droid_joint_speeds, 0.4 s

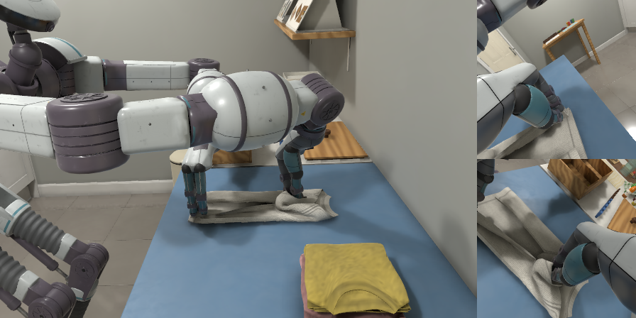R joints 128 23 -93 64 116 -84 -77, 860 -63 41, 8 -22 -97, -43 87 -23, 0, tips 19 47 154, 30 62 155, 5 62 154. L joints 119 35 -90 113 89 -34 -7, 642 -140 37, 3 -29 -96, -15 95 -29, 0, tips 21 -47 154, 30 -64 155, 6 -61 154. Torso joints 279. Base. Camera 911 -921 479, -19 91 -37, 98 19 -5

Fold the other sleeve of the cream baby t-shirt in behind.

[-0.02, 0.01, 0.00, 0.00, 0.00, 0.01, 0.00, 1.00, 0.000, 0.000, 0.000, 0.000, 0.000, 0.000, 0.000, 0.000, 0.000, -0.01, -0.01, 0.01, -0.02, -0.01, -0.02, 0.00, 1.00, 0.000, 0.000, 0.000, 0.000, 0.000, 0.000, 0.000, 0.000, 0.000, 0.003, 0.000, 0.000, 0.000]
